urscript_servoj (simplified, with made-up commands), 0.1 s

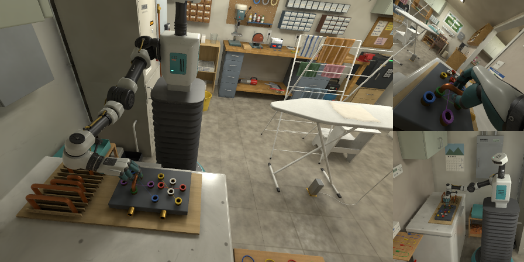R joints 59 8 33 72 -98 -93, 592 -102 89, 0 52 -85, -3 85 52, 17, tips 15 31 124, 24 64 126, 6 63 125, -10 41 58, -22 41 53. Torso joints 390. Base. Camera 1041 118 695, -79 1 -61, -5 100 8
servoj([1.0275, 0.1425, 0.5780, 1.2641, -1.7060, -1.6169])
rq_move(209)
set_thumb([0.015, 0.031, 0.124])
set_index([0.024, 0.064, 0.126])
set_middle([0.006, 0.063, 0.125])
set_ring([-0.010, 0.041, 0.058])
set_little([-0.022, 0.041, 0.053])
set_torso([0.390])
set_base([0.000, 0.000, 0.0000])

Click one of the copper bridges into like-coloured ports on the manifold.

servoj([1.0081, 0.1496, 0.6528, 1.2666, -1.7276, -1.5644])
rq_move(207)
set_thumb([0.015, 0.030, 0.124])
set_index([0.024, 0.064, 0.125])
set_ring([-0.010, 0.041, 0.062])
set_little([-0.021, 0.039, 0.057])
